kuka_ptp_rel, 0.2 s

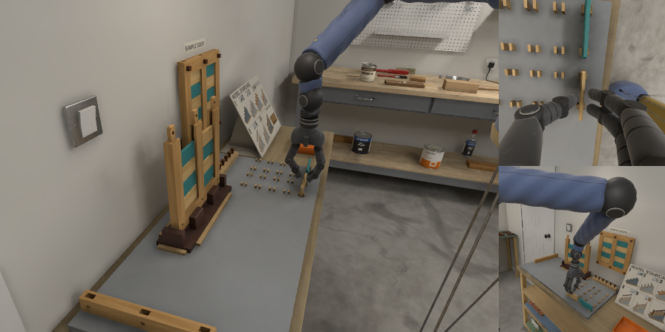R joints 93 56 -129 116 -58 -12 -35, 572 -381 87, -4 0 -100, -100 0 4, 17, tips 0 -20 176, 15 19 178, -15 19 178. Torso joints 883. Base. Camera 492 643 637, 23 -85 -46, -96 -28 4

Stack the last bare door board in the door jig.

PTP_REL {A1 -3.80, A2 0.59, A3 3.51, A4 -1.03, A5 -0.90, A6 -1.28, A7 -1.15}
GRIP(11.2)
SET_thumb({thumb_x 0.0, thumb_y 4.0, thumb_z -0.1})
SET_index({index_x 0.0, index_y -4.9, index_z 0.0})
SET_middle({middle_x 0.0, middle_y -4.9, middle_z -0.1})
SET_torso({t1 -2.3})
